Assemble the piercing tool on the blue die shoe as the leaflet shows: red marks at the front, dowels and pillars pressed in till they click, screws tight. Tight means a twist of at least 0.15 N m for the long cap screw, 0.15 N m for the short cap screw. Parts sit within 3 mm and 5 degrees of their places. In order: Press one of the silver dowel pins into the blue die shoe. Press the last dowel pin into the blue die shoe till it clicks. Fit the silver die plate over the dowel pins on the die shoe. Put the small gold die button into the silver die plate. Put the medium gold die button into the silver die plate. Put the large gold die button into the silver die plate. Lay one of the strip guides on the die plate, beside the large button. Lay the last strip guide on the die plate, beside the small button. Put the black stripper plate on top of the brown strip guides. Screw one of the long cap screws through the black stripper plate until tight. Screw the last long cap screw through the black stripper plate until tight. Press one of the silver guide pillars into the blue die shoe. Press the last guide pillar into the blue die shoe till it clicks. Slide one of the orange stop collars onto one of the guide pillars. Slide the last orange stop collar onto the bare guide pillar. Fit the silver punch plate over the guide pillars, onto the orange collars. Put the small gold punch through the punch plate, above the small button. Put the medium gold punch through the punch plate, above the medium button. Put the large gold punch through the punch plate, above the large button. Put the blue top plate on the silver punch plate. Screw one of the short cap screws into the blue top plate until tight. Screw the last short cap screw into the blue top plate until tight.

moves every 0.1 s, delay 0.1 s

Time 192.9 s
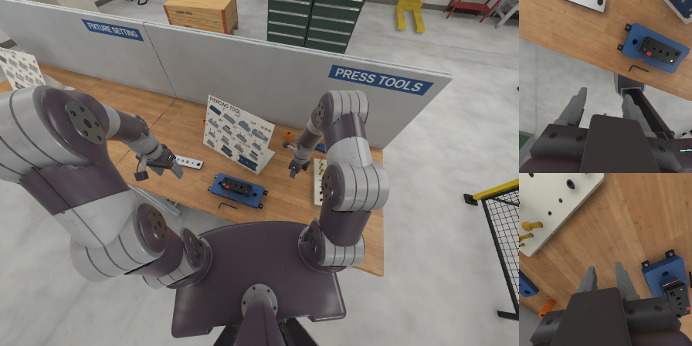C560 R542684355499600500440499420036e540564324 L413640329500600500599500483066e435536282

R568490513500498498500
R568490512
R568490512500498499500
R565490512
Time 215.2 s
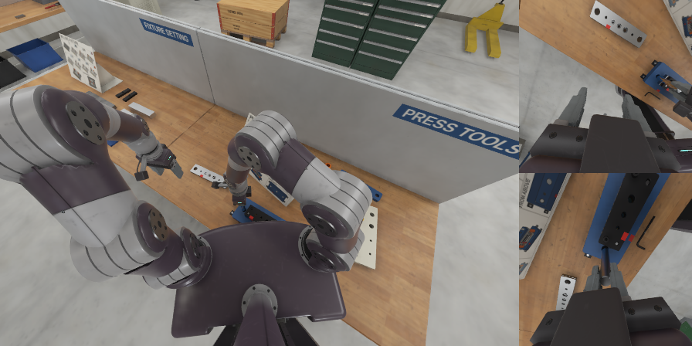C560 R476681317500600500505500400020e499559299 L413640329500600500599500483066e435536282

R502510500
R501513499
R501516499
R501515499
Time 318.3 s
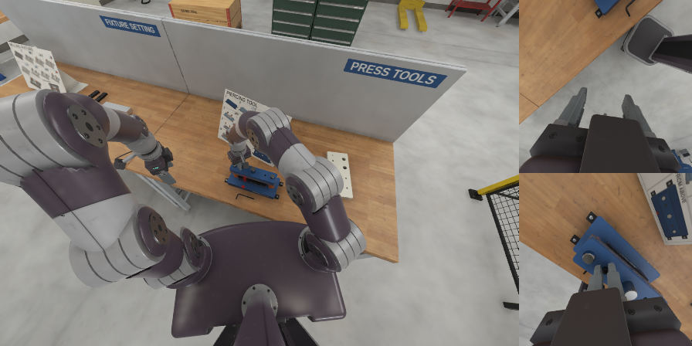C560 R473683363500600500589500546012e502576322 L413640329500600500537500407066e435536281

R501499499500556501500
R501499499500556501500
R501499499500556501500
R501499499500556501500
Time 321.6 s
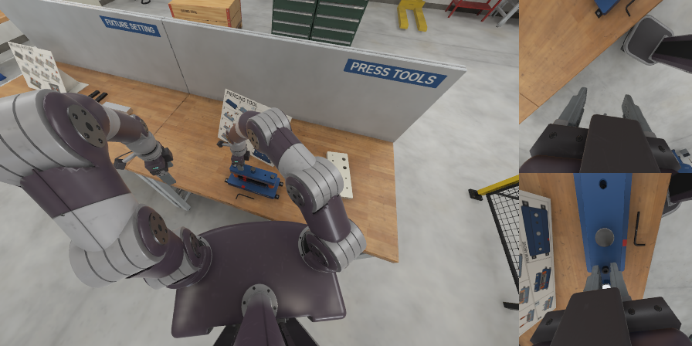C560 R473683363500600500502500400020e502576322 L413640329500600500537500407066e435536282

R501499499500445500500
R501499499500446500500
R501499499500445500500
R501499499500445500500
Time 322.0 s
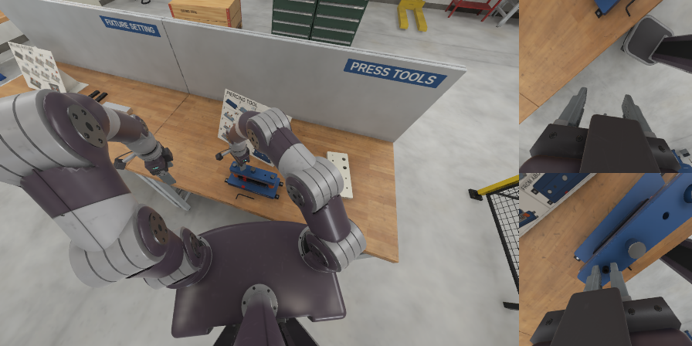C560 R473683363500600500567500425020e502576322 L413640329500600500537500407066e435536282

R502499500500445500500
R502499500500446500500
R501500499500446500500
R501499499500446499500
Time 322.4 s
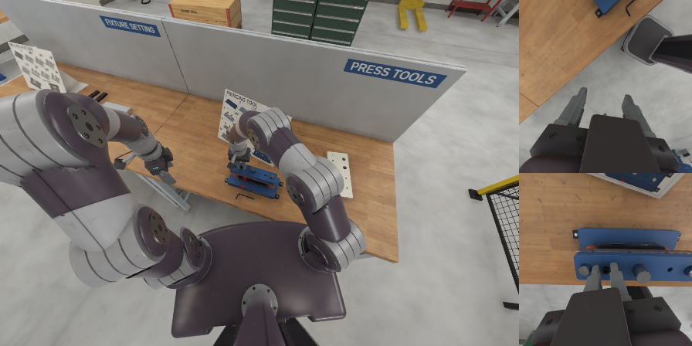C560 R473683363500600500600500497020e502576322 L413640329500600500537500407066e435536282

R501499499501445499500
R501499499500445500500
R501499499500445500500
R501499499500446500500
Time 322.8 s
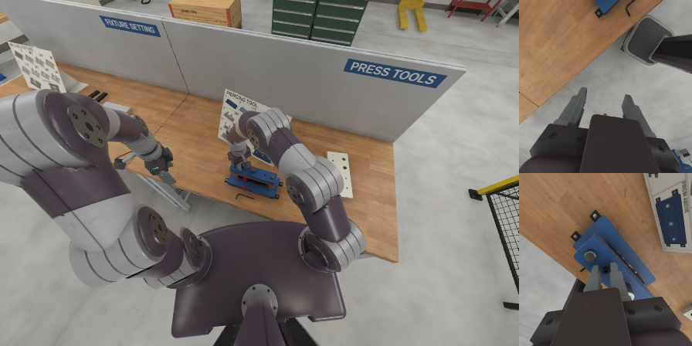C560 R473683363500600500571500571020e502576322 L413640329500600500537500407066e435536282

R501499499500445500500
R501499499500445500500
R501499499501446500500
R501499499501446500500
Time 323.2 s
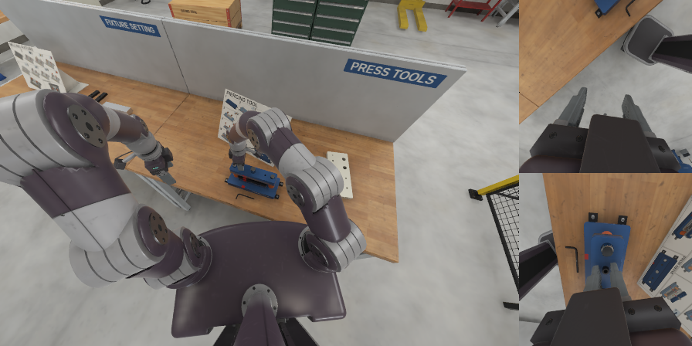C560 R473683363500600500487500599020e502576322 L413640329500600500537500407066e435536281

R501499499500445499500
R501499499500445499500
R501499499500445500500
R501499499500446500500
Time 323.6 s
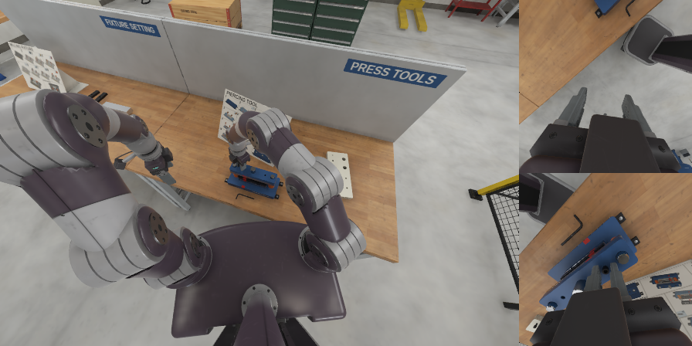C560 R473683363500600500425500566020e502576322 L413640329500600500537500407066e435536282

R501499499500446500500
R501499499501445500500
R501499499501445500500
R501499499500457500500
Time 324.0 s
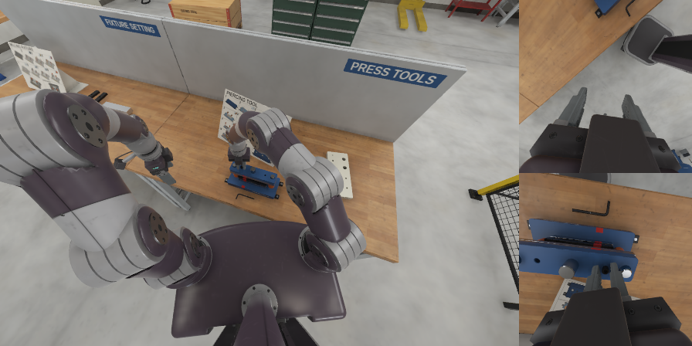C560 R473683363500600500400500492020e502576322 L413640329500600500537500407066e435536281

R501499499500479500500
R502499500500495500500
hold
R501499499500500500480
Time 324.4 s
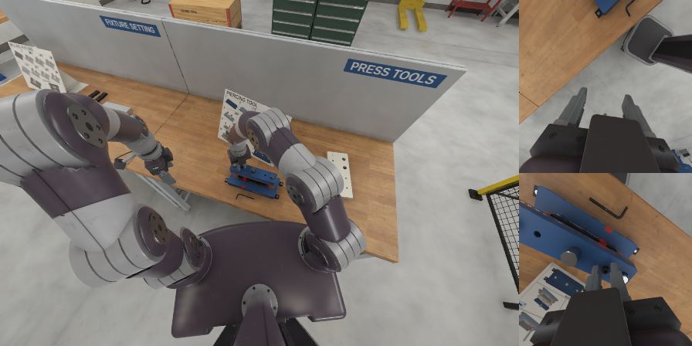C560 R473683363500600500407500464020e502576322 L413640329500600500537500407066e435536282

hold
hold
hold
R501499499500513501500
R501499499500535501500
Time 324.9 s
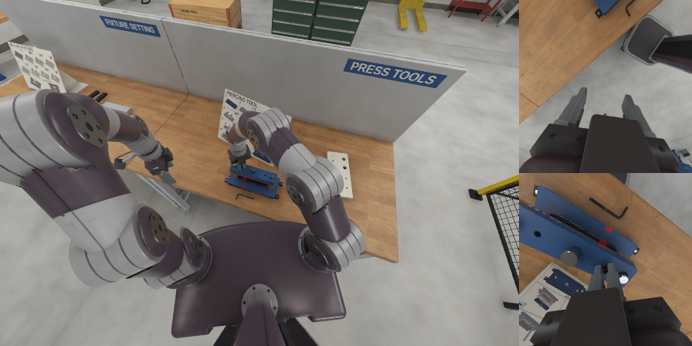C560 R473683363500600500407500464011e502576322 L413640329500600500537500407066e435536281

R501499499500550500500
R501499499500555500500
R501499499500557501500
R501499499500556501500
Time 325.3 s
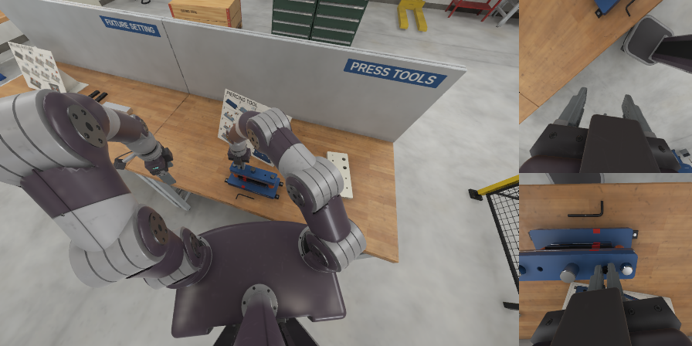C560 R473683363500600500404500527011e502576322 L413640329500600500537500407066e435536281

R501499499500556500500
R501499499500555500500
R501499499500556501500
R501499499500556501500
